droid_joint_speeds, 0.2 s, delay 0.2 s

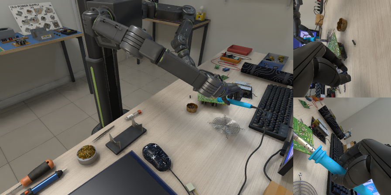R joints 90 25 -129 47 17 36 64, 712 -146 114, 39 25 -89, 31 87 38, 16, tips 13 23 104, 18 51 106, 4 51 105, -10 51 102, -23 47 92. L joints 83 40 -111 122 25 -52 36, 480 64 78, 41 22 -89, -46 89 1, 1, tips 12 -29 105, 13 -47 105, 5 -37 56, -8 -34 50, -18 -34 45. Torso joints 670. Base. Camera 685 -849 553, -39 72 -57, 88 47 -1

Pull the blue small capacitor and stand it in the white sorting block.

[0.01, 0.01, 0.00, 0.01, 0.00, -0.01, 0.00, 0.99, 0.000, 0.000, 0.000, 0.000, 0.000, 0.000, 0.000, 0.000, 0.000, 0.000, 0.000, 0.000, 0.000, 0.000, 0.000, 0.00, 0.00, 0.00, 0.00, 0.00, 0.00, 0.00, 1.00, 0.000, 0.000, 0.000, 0.000, 0.000, 0.000, 0.000, 0.000, 0.000, 0.000, 0.000, 0.000, 0.000, 0.000, 0.000, 0.000, -0.001, 0.003, 0.00]
